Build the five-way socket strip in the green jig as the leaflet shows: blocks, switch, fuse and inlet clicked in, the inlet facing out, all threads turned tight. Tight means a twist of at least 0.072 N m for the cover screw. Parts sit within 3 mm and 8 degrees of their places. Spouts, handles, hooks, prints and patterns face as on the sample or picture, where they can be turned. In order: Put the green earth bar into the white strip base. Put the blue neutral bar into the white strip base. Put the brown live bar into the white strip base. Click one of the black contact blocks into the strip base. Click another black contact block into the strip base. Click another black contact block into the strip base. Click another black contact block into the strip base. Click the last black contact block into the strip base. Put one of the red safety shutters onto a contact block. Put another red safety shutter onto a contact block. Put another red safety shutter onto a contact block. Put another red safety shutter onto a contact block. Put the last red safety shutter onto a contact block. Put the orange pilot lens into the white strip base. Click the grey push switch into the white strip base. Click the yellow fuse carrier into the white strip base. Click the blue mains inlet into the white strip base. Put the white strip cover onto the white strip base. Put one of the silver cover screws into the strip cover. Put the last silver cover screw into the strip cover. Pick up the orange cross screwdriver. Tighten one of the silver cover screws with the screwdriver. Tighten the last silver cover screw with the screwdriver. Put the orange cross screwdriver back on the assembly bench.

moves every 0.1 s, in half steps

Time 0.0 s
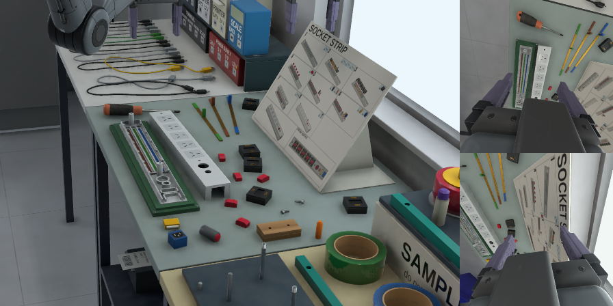C526 R554624674500600500594500534094e597500646 L462630671500600500594500534094e433602591

hold
R500488500
R500470500
R500470500
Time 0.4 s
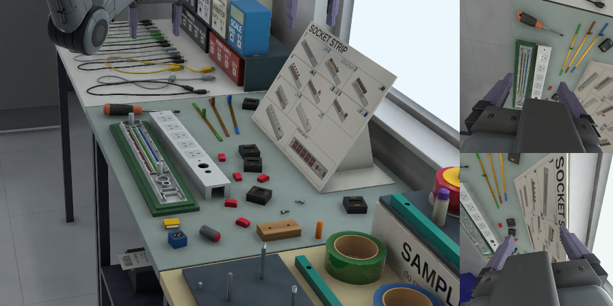C526 R554620674500600500594500534094e598498644 L462630671500600500594500534094e433602591

R500486500
hold
hold
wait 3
B500501496
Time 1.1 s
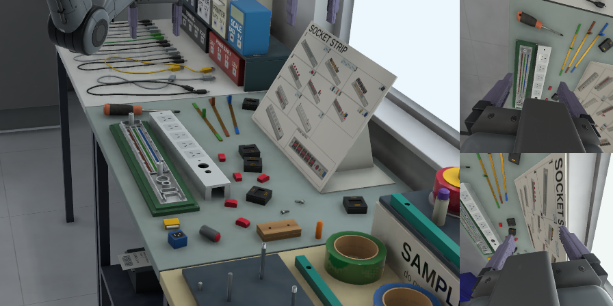C526 R554619674500600500594500534094e598497643 L462630671500600500594500534094e433602591

B500502490
B501503483
B501505476
B502507469
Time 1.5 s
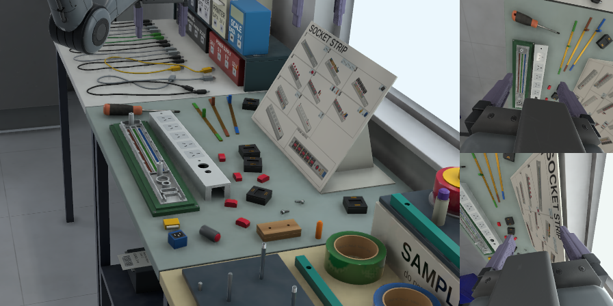C526 R559619670500600500596500529094e601497637 L466630672500600500596500529094e433602593

B502508464
B502509458
B502510452
B503511446
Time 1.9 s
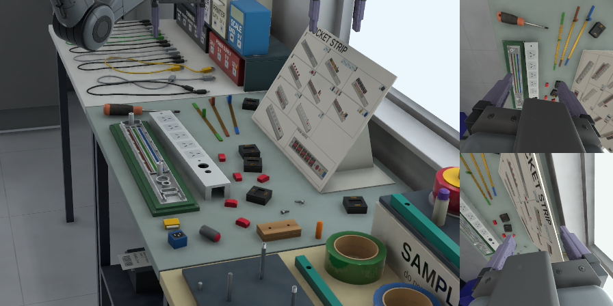C526 R568619660500600500599500516094e606497622 L477630674500600500599500517094e434602600

B503512441
B503513437
B503513433
B504514429
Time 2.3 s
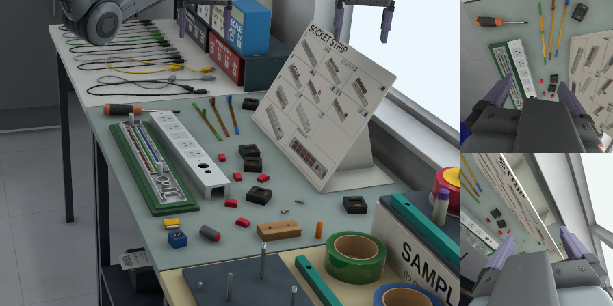C526 R581619642500600500600500497094e611497597 L494630673500600500600500497094e437602609

B504515426
B504516423
B505516421
B505517419
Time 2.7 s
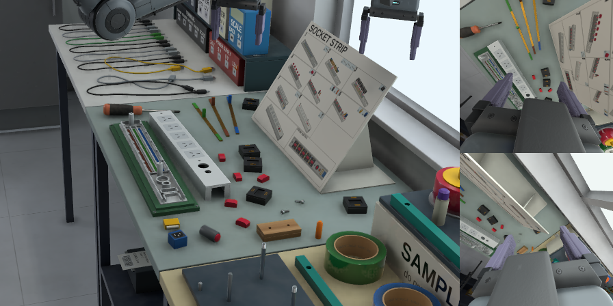C526 R590619620500600500597500477094e609497567 L511630669500600500597500477094e443602619

B505517418
B504517418
B504517417
B505517418
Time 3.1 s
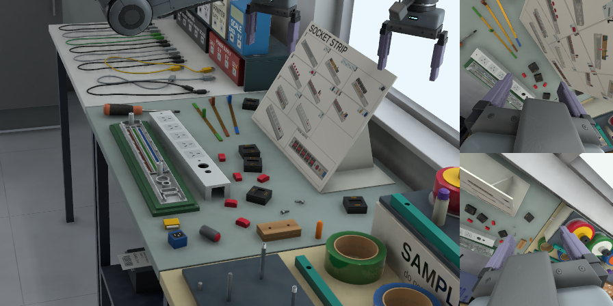C526 R594619589500600500587500450094e599497535 L533630658500600500587500450094e452602628

B505516419
B504516421
B504516423
B504515426
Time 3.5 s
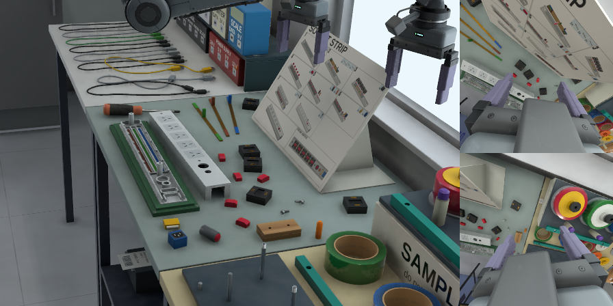C526 R591619561500600500572500430094e583497508 L548630643500600500572500431094e463602634

B504514429
B504514433
B503513437
B503512441
